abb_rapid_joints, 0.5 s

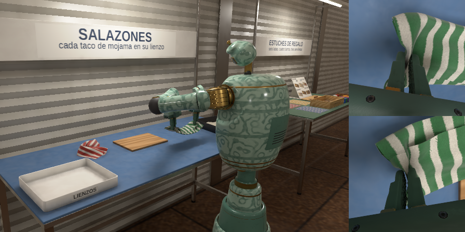R joints 52 12 -38 93 156 160 -23, 484 -95 138, 0 11 -99, -2 99 11, 5. L joints 80 31 -81 95 114 -106 97, 481 111 139, 0 -10 -100, 2 -99 10, 8. Torso joints 403. Base. Camera -799 1314 643, 71 -67 -24, -68 -73 2
T_ROB_R: MoveAbsJ [52.1,11.9,-38.3,92.5,155.8,160.1,-23.1], vmax, fine, tool0;
T_ROB_R: g_MoveTo 4.9;
T_ROB_L: MoveAbsJ [80.4,30.6,-81.2,94.7,114.2,-105.7,97.5], vmax, fine, tool0;
T_ROB_L: g_MoveTo 7.6;
Set_torso [402.7];
Set_base [0.0,0.0,0.0];

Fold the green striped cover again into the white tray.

T_ROB_R: MoveAbsJ [52.2,12.0,-38.4,92.6,155.8,160.2,-23.1], vmax, fine, tool0;
T_ROB_R: g_MoveTo 0.0;
T_ROB_L: MoveAbsJ [80.4,30.6,-81.3,94.7,114.2,-105.8,97.5], vmax, fine, tool0;
T_ROB_L: g_MoveTo 5.8;
Set_base [-2.0,113.4,-0.2];
